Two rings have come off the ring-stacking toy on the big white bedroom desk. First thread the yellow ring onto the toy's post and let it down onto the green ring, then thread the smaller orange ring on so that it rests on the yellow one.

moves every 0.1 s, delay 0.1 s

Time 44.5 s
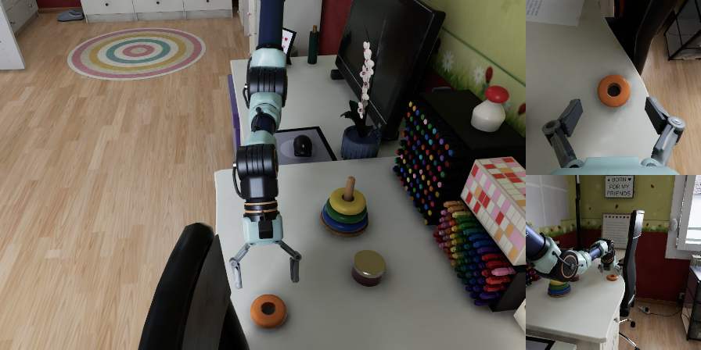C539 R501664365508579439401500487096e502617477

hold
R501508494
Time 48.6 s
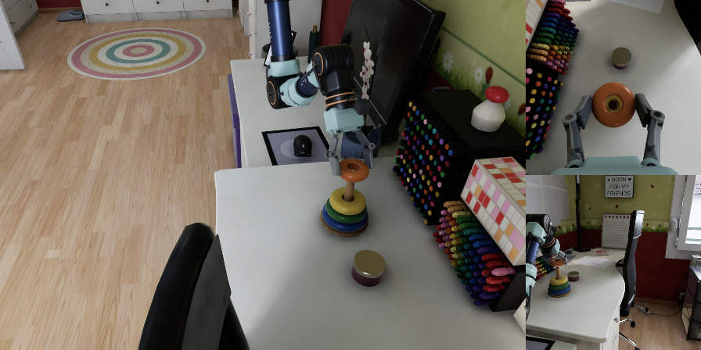C539 R549637422520579442406500467068e516637513

hold
R500505500
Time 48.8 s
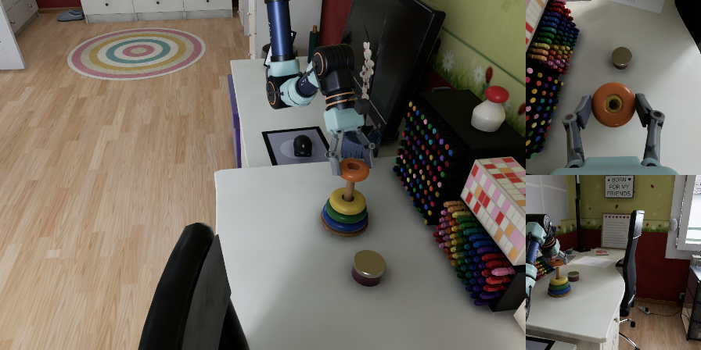C539 R549637422520579442406500467068e516637513

R500512500
R500517500
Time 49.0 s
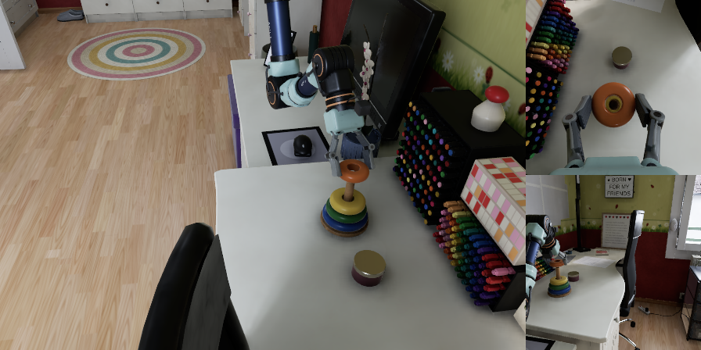C539 R549639422520579442406500467068e516638514

R500519500
R500525500
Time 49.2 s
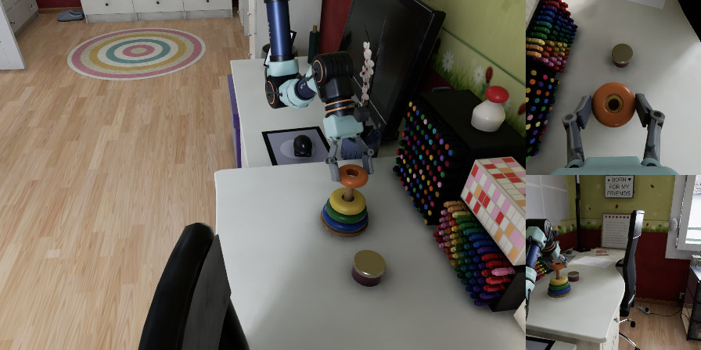C539 R549643422520579442406500467068e515638516

R500530500
R499528501
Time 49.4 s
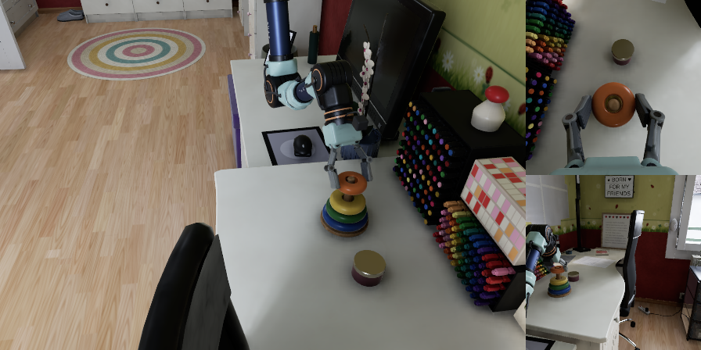C539 R549649422520579442406500467068e514639519

R499519501
R500510500
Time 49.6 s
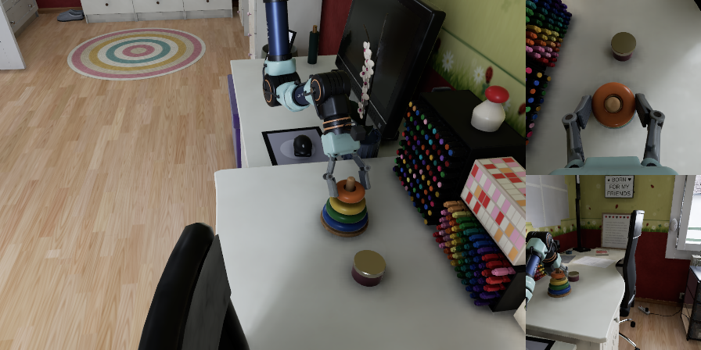C539 R549654422520579442406500467068e513640521

hold
hold
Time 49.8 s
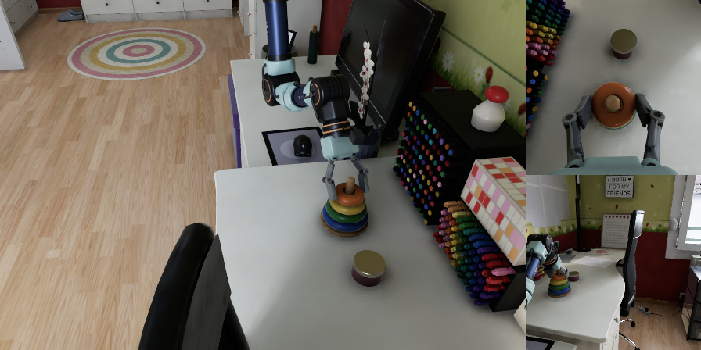C539 R549654422520579442406500467068e513640521

hold
R500501500500500500527
hold
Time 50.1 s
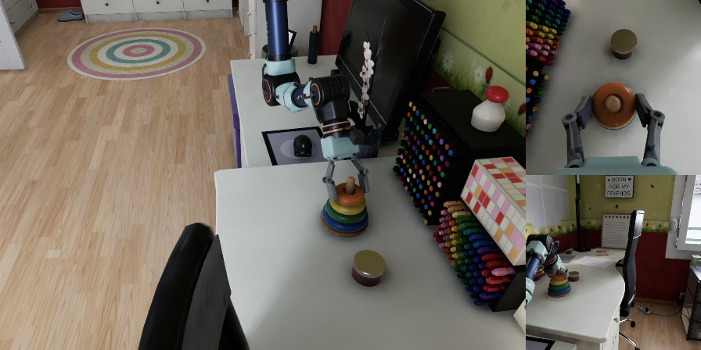C539 R549654422520579442406500467068e513640521

hold
hold
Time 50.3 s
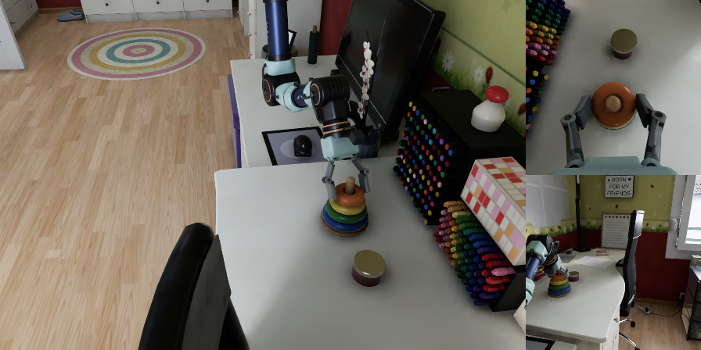C539 R549655422520579442406500467080e513640521

hold
hold
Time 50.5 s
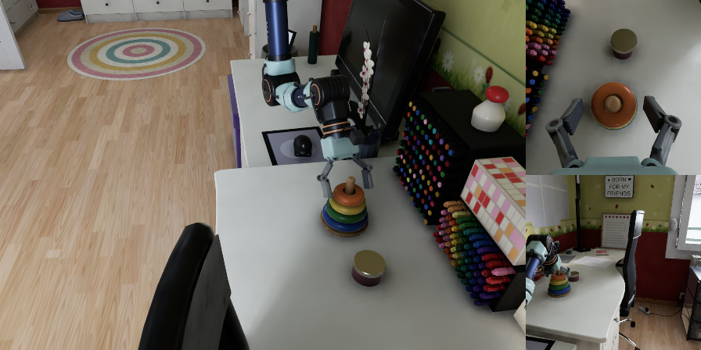C539 R549655422520579442406500467095e513640521

R500497500
R500487500
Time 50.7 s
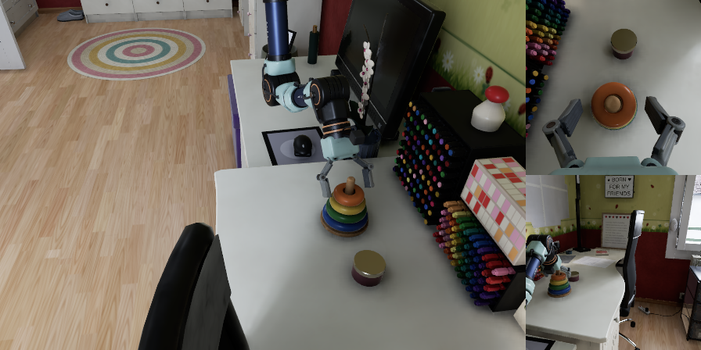C539 R549654422520579442406500467095e513640521

R500475501
R499463503
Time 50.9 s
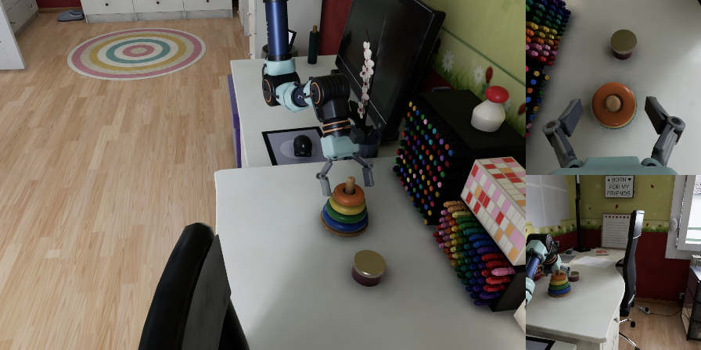C539 R549651422520579442406500467095e514639520

R498458506
R497456508
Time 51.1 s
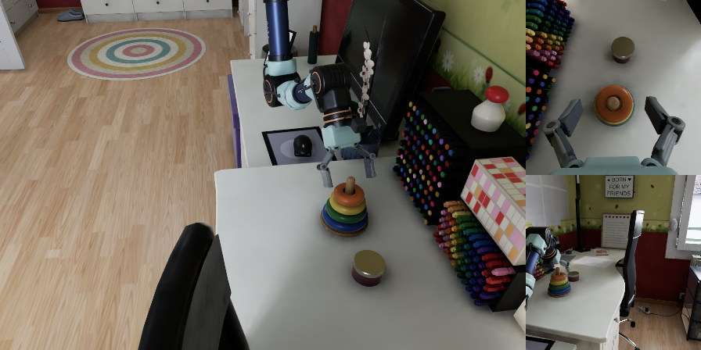C539 R548643423520578441406500467095e515638517

R497459510501500500500
R497468508
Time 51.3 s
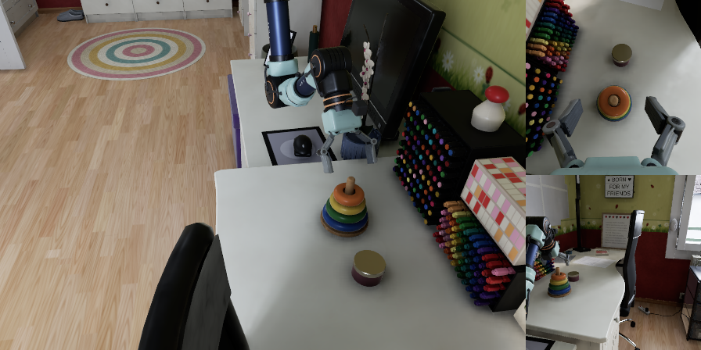C539 R548634425521578441406500467095e516637513

R498479505
R499489503
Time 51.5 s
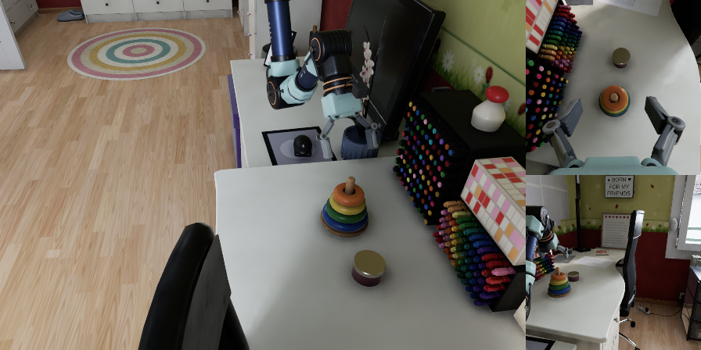C539 R547628426521579442406500467095e517636511

hold
hold
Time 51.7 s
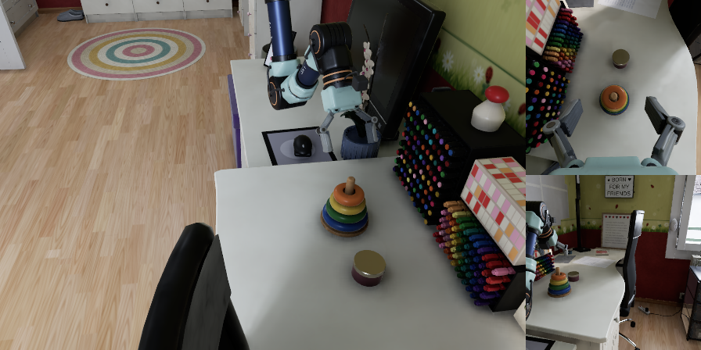C539 R547626427521579442406500467095e517636510

hold
hold
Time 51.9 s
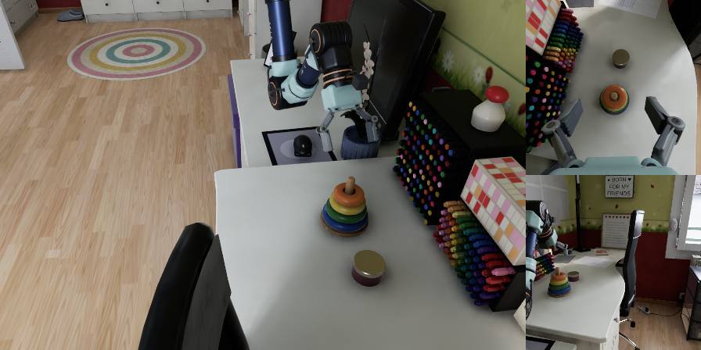C539 R547626427520579442406500467095e517636510

hold
hold
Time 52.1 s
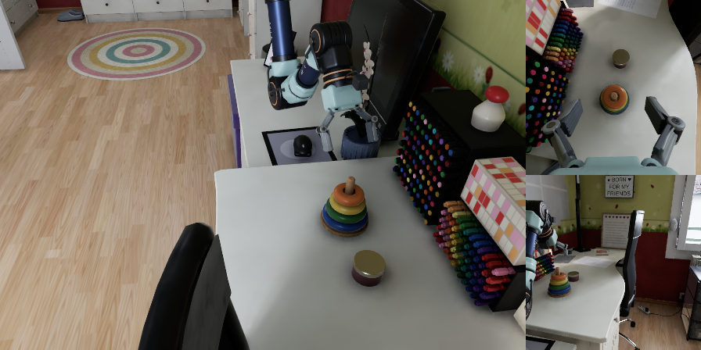C539 R547626427520579442406500467095e517636510

hold
hold
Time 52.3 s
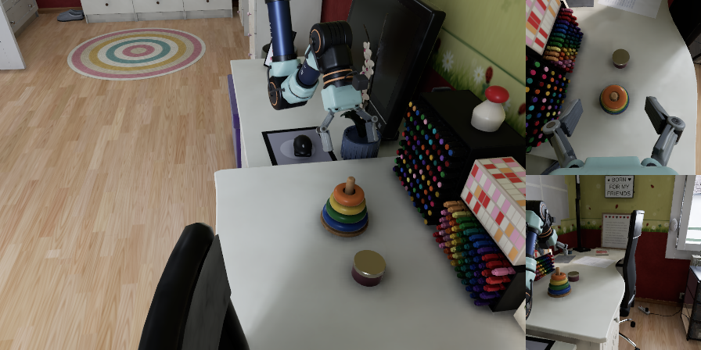C539 R547626427520579442406500467095e517636510

hold
hold
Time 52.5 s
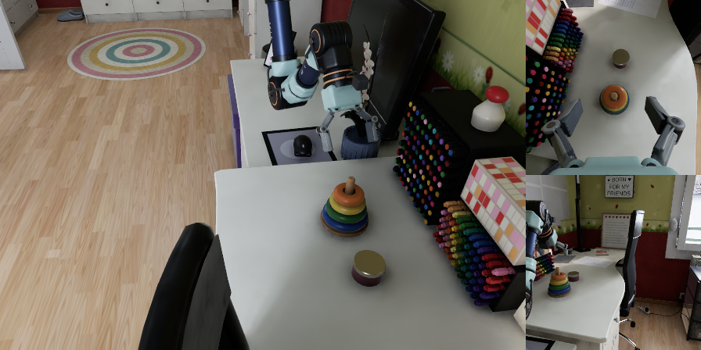C539 R547626427520579442406500467095e517636510

done
